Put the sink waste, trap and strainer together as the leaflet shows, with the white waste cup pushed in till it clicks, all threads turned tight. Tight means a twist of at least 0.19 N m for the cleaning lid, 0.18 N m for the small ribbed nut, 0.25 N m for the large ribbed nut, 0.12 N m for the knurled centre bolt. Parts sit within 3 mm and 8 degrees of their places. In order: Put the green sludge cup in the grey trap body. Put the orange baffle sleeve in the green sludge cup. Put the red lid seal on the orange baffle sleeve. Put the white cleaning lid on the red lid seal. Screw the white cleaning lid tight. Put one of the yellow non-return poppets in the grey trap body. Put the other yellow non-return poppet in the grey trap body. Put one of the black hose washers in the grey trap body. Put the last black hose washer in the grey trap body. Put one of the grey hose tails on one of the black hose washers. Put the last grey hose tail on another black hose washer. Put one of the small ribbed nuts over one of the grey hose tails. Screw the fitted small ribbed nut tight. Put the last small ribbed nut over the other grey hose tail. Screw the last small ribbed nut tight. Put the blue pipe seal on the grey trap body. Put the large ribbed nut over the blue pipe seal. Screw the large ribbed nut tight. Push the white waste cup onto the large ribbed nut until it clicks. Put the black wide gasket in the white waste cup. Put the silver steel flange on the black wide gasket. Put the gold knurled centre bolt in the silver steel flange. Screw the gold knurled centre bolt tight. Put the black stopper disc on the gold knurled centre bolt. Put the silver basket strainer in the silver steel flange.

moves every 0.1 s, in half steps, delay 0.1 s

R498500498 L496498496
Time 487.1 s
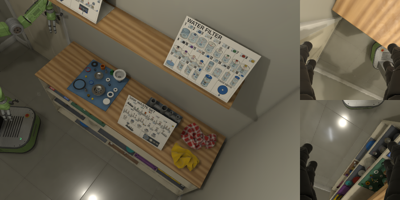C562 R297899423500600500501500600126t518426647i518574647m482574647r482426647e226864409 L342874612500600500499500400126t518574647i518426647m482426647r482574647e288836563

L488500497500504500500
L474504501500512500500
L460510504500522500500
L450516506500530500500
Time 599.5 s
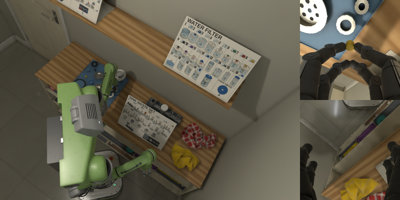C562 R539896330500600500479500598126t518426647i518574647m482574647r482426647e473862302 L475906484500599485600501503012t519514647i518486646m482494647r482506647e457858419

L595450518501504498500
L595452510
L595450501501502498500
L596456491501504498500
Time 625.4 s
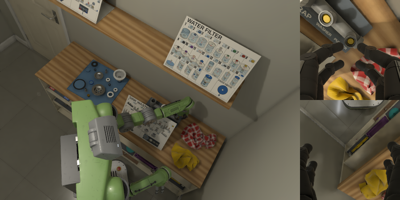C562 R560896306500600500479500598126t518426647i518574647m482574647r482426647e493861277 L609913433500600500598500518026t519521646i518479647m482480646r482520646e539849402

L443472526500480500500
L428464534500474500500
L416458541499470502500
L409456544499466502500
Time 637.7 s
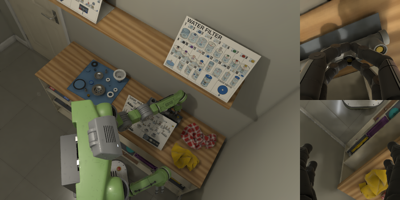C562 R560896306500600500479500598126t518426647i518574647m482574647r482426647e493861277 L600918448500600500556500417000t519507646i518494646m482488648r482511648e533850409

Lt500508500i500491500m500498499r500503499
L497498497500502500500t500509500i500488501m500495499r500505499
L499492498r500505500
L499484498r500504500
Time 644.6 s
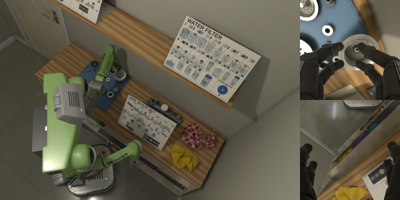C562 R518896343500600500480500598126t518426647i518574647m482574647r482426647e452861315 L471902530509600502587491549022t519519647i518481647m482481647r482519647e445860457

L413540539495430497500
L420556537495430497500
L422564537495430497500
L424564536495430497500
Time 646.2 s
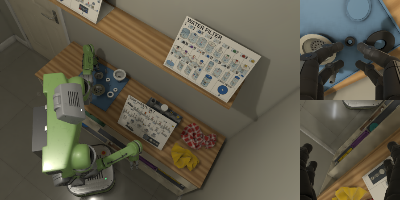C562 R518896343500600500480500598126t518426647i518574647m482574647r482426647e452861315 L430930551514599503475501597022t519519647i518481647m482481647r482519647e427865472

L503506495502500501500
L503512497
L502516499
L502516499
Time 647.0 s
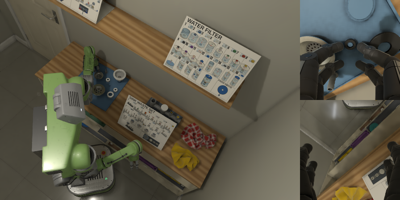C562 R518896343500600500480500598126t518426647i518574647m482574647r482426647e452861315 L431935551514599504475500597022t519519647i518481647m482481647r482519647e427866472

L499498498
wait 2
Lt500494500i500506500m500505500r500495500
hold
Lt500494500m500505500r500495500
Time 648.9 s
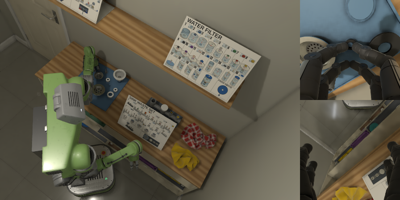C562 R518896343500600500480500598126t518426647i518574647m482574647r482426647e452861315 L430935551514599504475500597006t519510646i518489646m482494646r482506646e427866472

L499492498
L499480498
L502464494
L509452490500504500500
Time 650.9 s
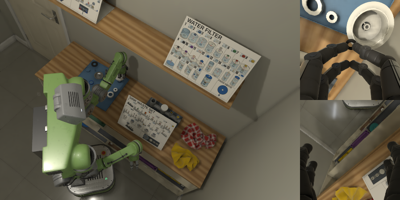C562 R518896343500600500480500598126t518426647i518574647m482574647r482426647e452861315 L493899511506600503514496599006t519511646i518489645m482494646r482506646e452865448

L589486439499516502500
L589488439499516502500
L590488441499516502500
L591490439498516501500
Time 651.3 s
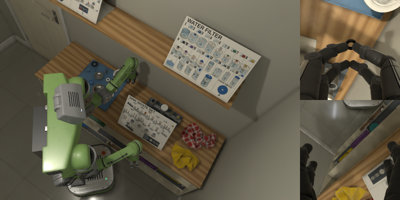C562 R518896343500600500480500598126t518426647i518574647m482574647r482426647e452861315 L515897497504600502528497596006t519511646i518489645m482494646r482506646e463862444

L591494439498516499500
L588502441500516500500
L588512443499516502500
L588520443499516502500
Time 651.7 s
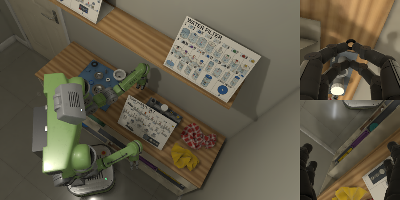C562 R518896343500600500480500598126t518426647i518574647m482574647r482426647e451861315 L535898484502600501539499592006t519511646i518489645m482494646r482506646e474860442

L585528444500516500500
L581532445500514500500
L571528452500512500500
L558522460501510498500
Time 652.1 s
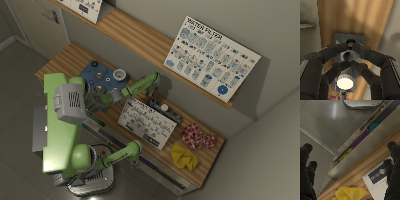C562 R518896343500600500480500598126t518426647i518574647m482574647r482426647e451861315 L552904473499600500548500587006t519511646i518489645m482494646r482506646e486860439

L541518470501506498500
L528512479501504498500
L513506491
L503500497
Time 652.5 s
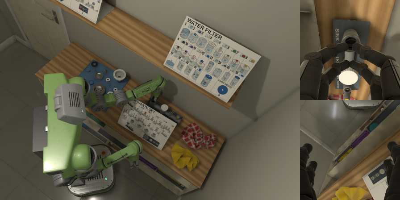C562 R518896343500600500480500598126t518426647i518574647m482574647r482426647e451861315 L559907468499600500552500586006t519511646i518489645m482494646r482506646e490859438

hold
hold
hold
hold
L496498501
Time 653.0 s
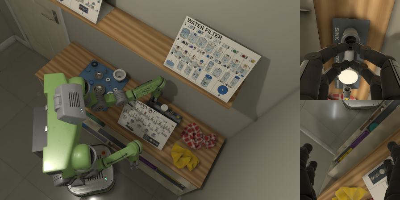C562 R518896343500600500480500598126t518426647i518574647m482574647r482426647e451861315 L559907469500600500552500586006t519511646i518489645m482494646r482506646e490859437

hold
L496498501
hold
hold
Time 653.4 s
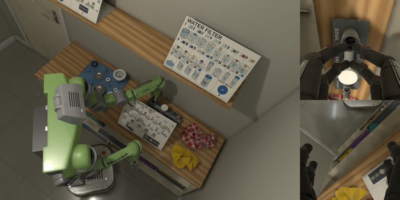C562 R518896343500600500480500598126t518426647i518574647m482574647r482426647e451861315 L559907469500600500551500586006t519511646i518489645m482494646r482506646e490859438

hold
B502498500
B510490500
B521480500
B531470501
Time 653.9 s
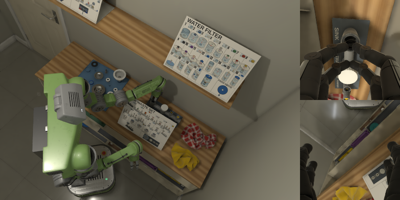C562 R519896343500600500480501598126t518426647i518574647m482574647r482426647e453861314 L560907468500600500551500586006t519511646i518489645m482494646r482506646e491859436

B538463500
B542459500
B542459500
B539462501
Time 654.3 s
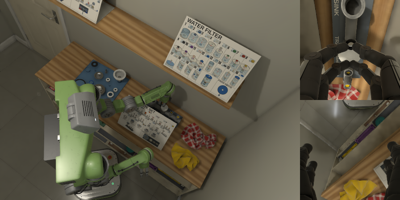C562 R541896328500600500480500598126t518426647i518574647m482574647r482426647e476861299 L582907454500600501551500586006t519511646i518489645m482494646r482506646e515859422

B533468500
B525476500
B514486500
hold
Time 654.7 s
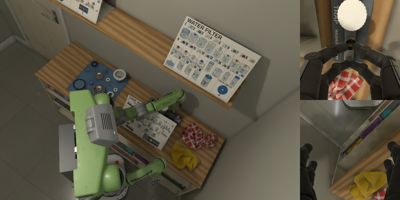C562 R555896319500600500480500598126t518426647i518574647m482574647r482426647e488861291 L596907445500600501551499586006t519511646i518489645m482494646r482506646e526859414

hold
hold
hold
hold
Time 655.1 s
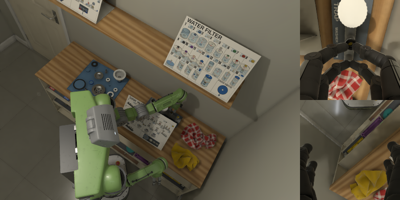C562 R555896319500600500480500598126t518426647i518574647m482574647r482426647e489861291 L596907445500600500551500586006t519511646i518489645m482494646r482506646e527859413

hold
hold
hold
hold
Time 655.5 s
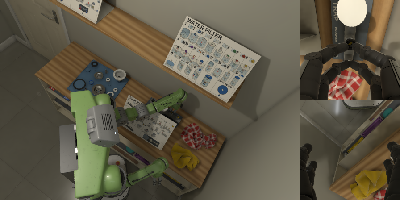C562 R556896319500600500480500598126t518426647i518574647m482574647r482426647e489861291 L597907445500600500551500586006t519511646i518489645m482494646r482506646e527859413

hold
L504500493498508499500
L514504485496516499500
L525506476495526497500
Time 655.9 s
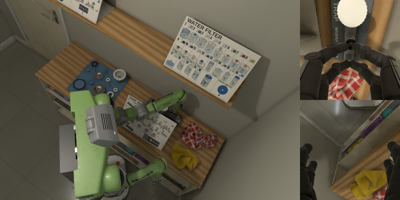C562 R555896319500600500480500598126t518426647i518574647m482574647r482426647e489861291 L597907444500600499555500584006t519511646i518489645m482494646r482506646e528858413

L531508471493536494500
L536512466491546494500
L538516465490554491500
L533516468492550492500
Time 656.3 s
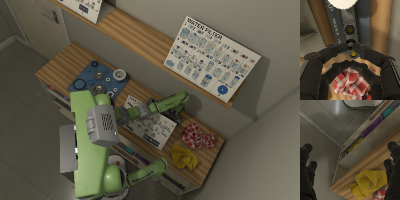C562 R556896319500600500480500598126t518426647i518574647m482574647r482426647e489861291 L605910438502600493576503564006t519511646i518489645m482494646r482506646e533855413

L526514474494542490500
L515512483494530492500
L506510491495520495500
L501504498499512496500
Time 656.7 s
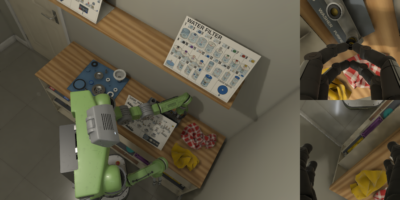C562 R556896319500600500480500598126t518426647i518574647m482574647r482426647e489861291 L610913433505599488591501542006t519511646i518489645m482494646r482506646e535854413

L498500499
hold
hold
hold
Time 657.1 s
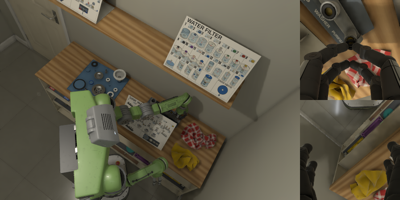C562 R556896319500600500480500598126t518426647i518574647m482574647r482426647e489861291 L611914433506599487593500537006t519511646i518489645m482494646r482506646e535854413

hold
L499498498
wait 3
L497504497
L495508497499500498500
L495512497
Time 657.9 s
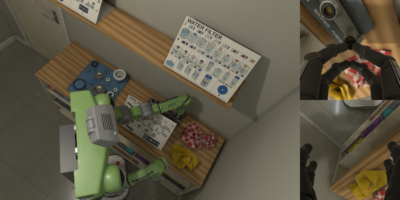C562 R556896319500600500480500598126t518426647i518574647m482574647r482426647e489861291 L610915432506599487593499537006t519511646i518489645m482494646r482506646e534855413

L496514499499500498500
L498512499
L498506499501498498500
hold
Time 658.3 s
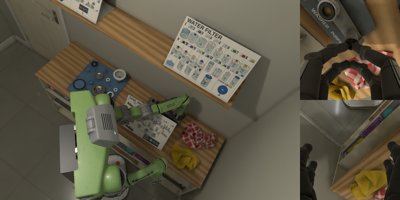C562 R556896319500600500480500598126t518426647i518574647m482574647r482426647e489861291 L610918432507599486593499537006t519511646i518489645m482494646r482506646e534856413

hold
hold
Lt500498500i500502500m500503499r500497499
L499498498500498500500t500501500i500499500m500498500r500502500
L499498498500500500500t500504501i500495501m500492501r500508501
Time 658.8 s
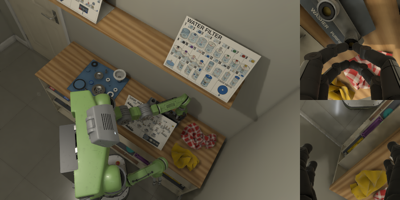C562 R556896319500600500480500598126t518426647i518574647m482574647r482426647e489861291 L610918432508599486592498538006t519511646i518489646m482493646r482507646e533856413

L496496499t500506501i500494501m500490501r500510501
L496490499
L498484499t500502500
L498478499
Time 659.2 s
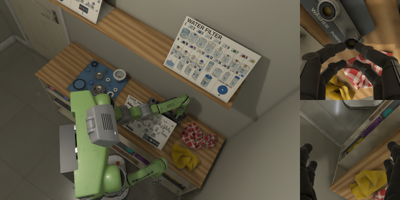C562 R556896319500600500480500598126t518426647i518574647m482574647r482426647e489861291 L610917432508599486592498538016t519516647i518484647m482484647r482516647e533856413

L498474499
L497482497
L497492497
hold
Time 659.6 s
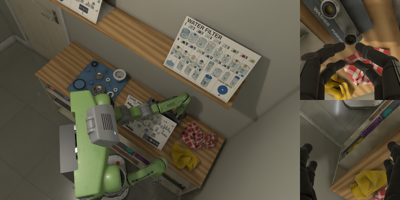C562 R556896319500600500480500598126t518426647i518574647m482574647r482426647e489861291 L610913432508599486592498538016t519516647i518484647m482483647r482517647e533855413

hold
L488494505507500504500
L480492511514500508500
L476490514518500511500
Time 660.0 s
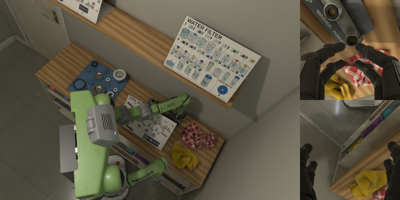C562 R556896319500600500480500598126t518426647i518574647m482574647r482426647e489861291 L608912434505599491592499538016t519516647i518484647m482483647r482517647e533856412

L476490512518502511500
L484492506512500507500
L493496502
hold
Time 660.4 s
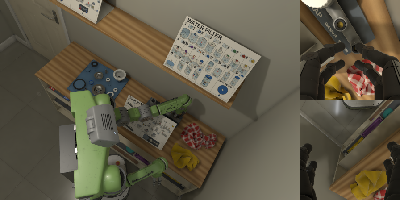C562 R556896319500600500480500598126t518426647i518574647m482574647r482426647e489861291 L605911436500600500592500538016t519516647i518484647m482483647r482517647e533856410

hold
B499501500
B494506500
B484516501
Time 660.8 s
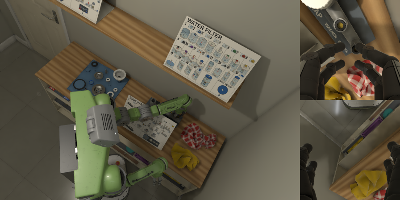C562 R555896319500600500480500598126t518426647i518574647m482574647r482426647e488861291 L605911436499600500592501538016t519516647i518484647m482483647r482517647e532855411

B472527501
B464534501
B461538502
B462537502
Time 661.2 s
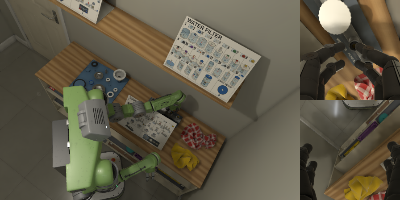C562 R538896330500600500480500598126t518426647i518574647m482574647r482426647e472861301 L587911448500600500592500538016t519516647i518484647m482483647r482517647e515856421

B467531501
B477521501
B490510501
hold
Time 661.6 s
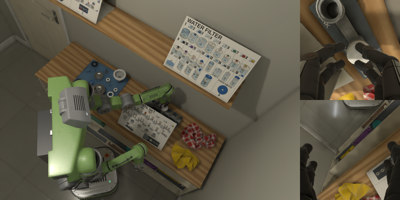C562 R525895339501600499479501598126t518426647i518574647m482574647r482426647e460861310 L574911456500600499592500539016t519516647i518484647m482483647r482517647e503855429

hold
hold
hold
hold
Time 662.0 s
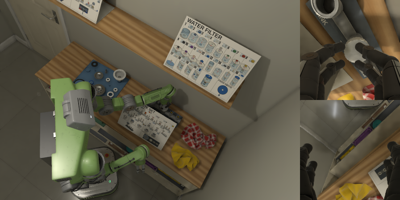C562 R528897337500600500479500598126t518426647i518574647m482574647r482426647e461861309 L577911455499600500592501539016t519516647i518484647m482483647r482517647e503855429

hold
hold
hold
hold
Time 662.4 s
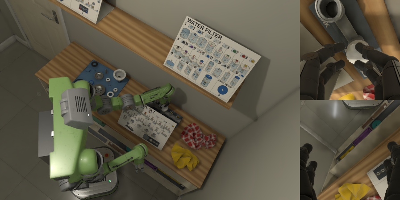C562 R526896338500600500479500598126t518426647i518574647m482574647r482426647e460861309 L575911456500600500592500539016t519516647i518484647m482483647r482517647e503855429

hold
L486490506t500504500i500496500m500496500r500504500
L470482517t500508500i500492500m500493500r500507500
L457474528i500493500
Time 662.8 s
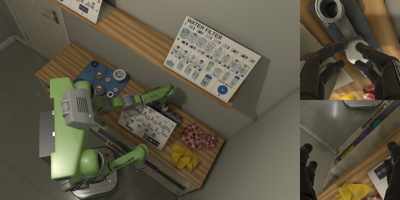C562 R527896338500600500479500598126t518426647i518574647m482574647r482426647e461861309 L573910457500600500592500539023t519520647i518481647m482480647r482520647e501856429

L447466535
L436458545
L426454552499502502500
L416456558
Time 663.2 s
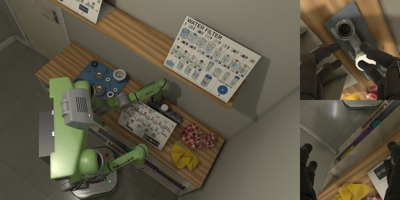C562 R527896338500600500479500598126t518426647i518574647m482574647r482426647e461861309 L560902466501600500592500538032t519524647i518476647m482476647r482524647e493858433

L411464561
L408476564
L408486564499502502500
L406492563
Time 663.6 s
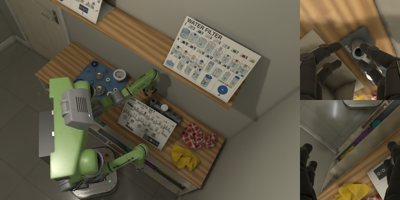C562 R527896338500600500479500598126t518426647i518574647m482574647r482426647e461861309 L541896480501600500593499538032t519524647i518476647m482476647r482524647e482857436

L406494563
L405496565
L405498565
Re502502501 L408502564501502502500e458488516
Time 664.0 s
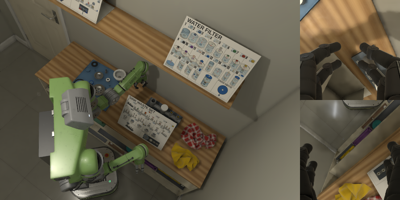C562 R527896338500600500479500598126t518426647i518574647m482574647r482426647e461861309 L521895494501600500593500537032t519524647i518476647m482476647r482524647e471857440

L408508562
L408512562
L408514562500500500500
L408512562500502500500
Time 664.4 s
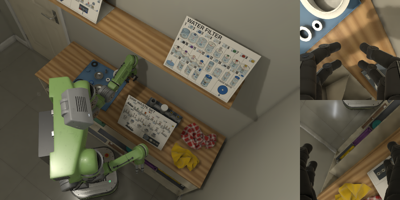C562 R527896338500600500479500598126t518426647i518574647m482574647r482426647e461861309 L504898506500600500593500536032t519524647i518476647m482476647r482524647e465856443

L408514562
L408516562
L408516562
L409516560502502501500
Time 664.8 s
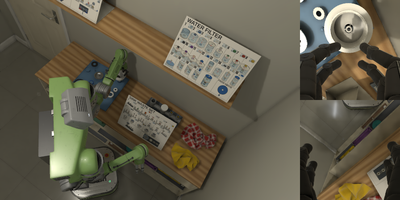C562 R527896338500600500479500598126t518426647i518574647m482574647r482426647e461861309 L483902522500600499593500536032t519524647i518476647m482476647r482524647e457856451

L409518560
L411528559
L416536556
L431554545
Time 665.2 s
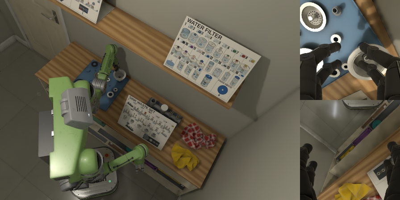C562 R527896338500600500479500598126t518426647i518574647m482574647r482426647e461861309 L466907533500600499594500535032t519524647i518476647m482476647r482524647e452855458

L447568535
L463568523502502501500
L475556516
L485540508
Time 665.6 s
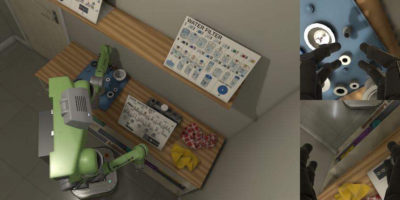C562 R527896338500600500479500598126t518426647i518574647m482574647r482426647e461861309 L455922541500600498594500534032t519524647i518476647m482476647r482524647e447858465

L491526504
L496512499
hold
L499498498
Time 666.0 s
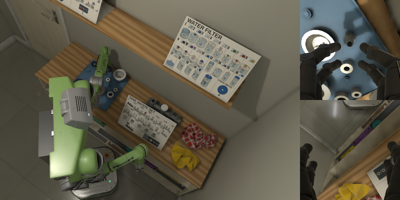C562 R527896338500600500479500598126t518426647i518574647m482574647r482426647e461861309 L454926542500600499594500534032t519524647i518476647m482476647r482524647e446859465

hold
L499500498t500497500i500503500m500504500r500496500
L499516498502500501500t500495500i500505500m500506500r500494500
L499532498t500495500i500505500
L499538498t500495500i500505500m500506500r500494500
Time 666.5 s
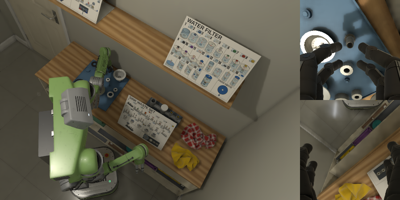C562 R527896338500600500479500598126t518426647i518574647m482574647r482426647e461861309 L454928542500600500594500534025t519521647i518479647m482480647r482520647e446859465

L499534498t500495500i500505500m500506500r500494500
L499522498t500495500i500505500m500506500r500494500
L499510498t500495500i500505500m500506500r500494500
Lt500495500i500505500m500506500r500494500
